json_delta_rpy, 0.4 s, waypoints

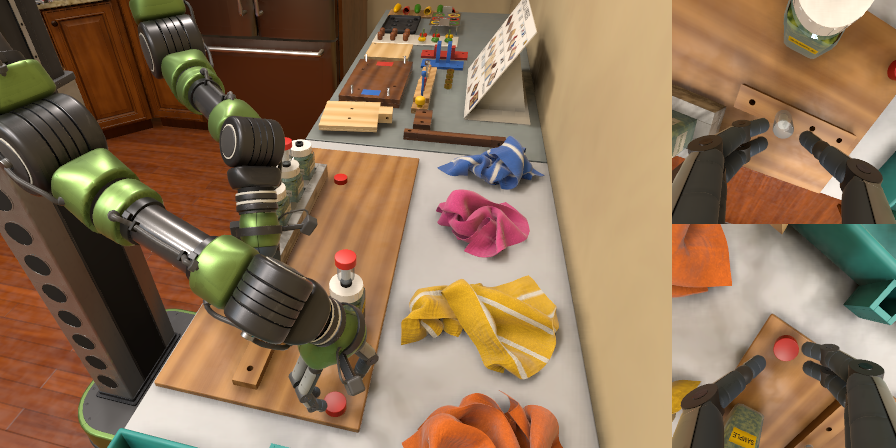R 630 -329 58, 0 0 -100, -76 -65 0, 39, tips 0 -28 145, 12 27 146, -12 28 146. L 486 -199 101, 0 0 -100, 34 -94 0, 33, tips 0 26 146, 12 -24 146, -12 -25 147. Base. Camera 740 -679 650, -21 75 -63, 97 25 -3

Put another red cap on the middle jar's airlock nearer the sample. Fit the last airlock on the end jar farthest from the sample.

{"right": {"position": {"x": -0.3, "y": 0.0, "z": -30.4}, "rotation": {"roll": 0.3, "pitch": 0.0, "yaw": 0.0}, "grip": 0.23, "thumb": {"thumb_x": 0.0, "thumb_y": 5.4, "thumb_z": 0.0}, "index": {"index_x": 0.0, "index_y": -5.6, "index_z": 0.0}, "middle": {"middle_x": 0.0, "middle_y": -5.5, "middle_z": 0.0}}, "left": {"position": {"x": 0.4, "y": -0.8, "z": -27.6}, "rotation": {"roll": -0.3, "pitch": -0.2, "yaw": 0.3}, "grip": 0.16, "thumb": {"thumb_x": 0.0, "thumb_y": -7.2, "thumb_z": 0.0}, "index": {"index_x": 0.0, "index_y": 6.6, "index_z": 0.5}, "middle": {"middle_x": 0.0, "middle_y": 8.1, "middle_z": 0.0}}}
